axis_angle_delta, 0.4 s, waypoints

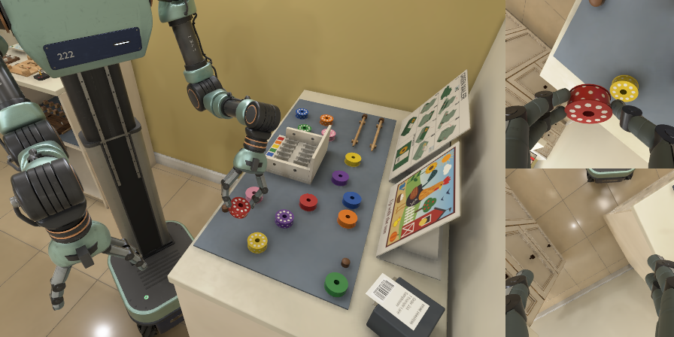R 602 -197 229, 0 0 -100, 0 100 0, 126, tips 0 -75 146, 12 74 147, -12 74 147. L 511 170 133, 21 -45 -87, 41 85 -34, 47, tips 0 32 145, 12 -30 146, -12 -34 146. Base. Camera 1029 -157 782, -62 44 -66, 58 82 0

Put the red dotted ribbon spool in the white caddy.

right position: 0.0 -0.2 0.0; rotation: 0.99 -0.14 -0.01 0.1
left position: 0.0 -0.2 0.0; rotation: 0.86 -0.46 -0.21 0.2; gripper: 3.2; thumb: 0.0 -1.0 -0.2; index: 0.0 0.5 -0.2; middle: 0.0 1.2 -0.2
base: 0.3 2.2 5.2
